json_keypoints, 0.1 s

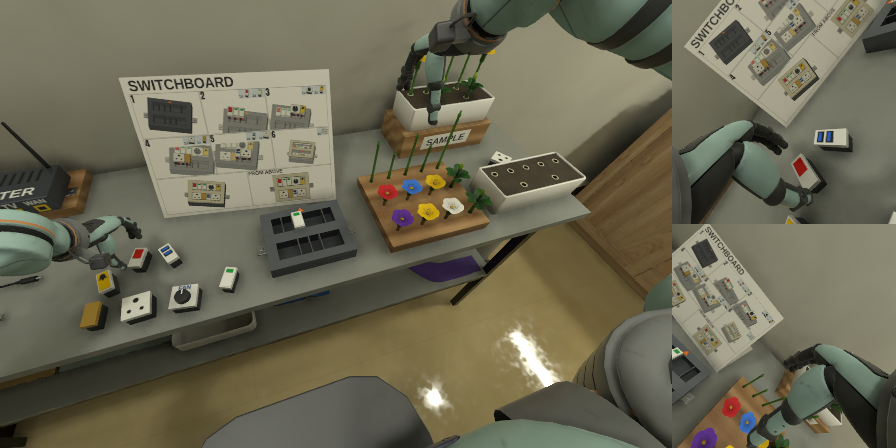R 487 -277 326, 0 0 -100, 100 0 0, 81, tips 13 -10 103, 18 89 104, 3 90 105. L 530 261 61, 0 0 -100, -97 25 0, 58, tips 13 -4 104, 18 -74 105, 4 -75 105. Base. Camera 137 -25 553, 56 -21 -80, -30 -95 4
{"right": {"points": [487.0, -277.4, 446.2, 436.4, -277.3, 326.3, 537.0, -277.2, 326.1], "thumb": [12.6, -10.4, 103.3], "index": [17.8, 89.0, 104.3], "middle": [3.4, 89.6, 105.3]}, "left": {"points": [530.0, 260.9, 181.3, 492.6, 270.4, 61.2, 568.0, 251.0, 61.5], "thumb": [13.1, -4.0, 104.3], "index": [17.6, -74.2, 105.4], "middle": [3.9, -74.6, 105.1]}, "base": [0.0, 0.0, 0.000]}

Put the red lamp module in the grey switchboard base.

{"right": {"points": [486.8, -277.4, 446.1, 436.3, -277.2, 326.2, 536.9, -277.2, 326.1]}, "left": {"points": [529.7, 260.2, 176.8, 492.6, 269.6, 56.7, 567.6, 250.5, 57.0], "thumb": [13.2, -3.3, 104.4], "index": [17.5, -74.9, 105.5], "middle": [3.8, -74.7, 105.5]}, "base": [0.2, 0.2, 0.000]}
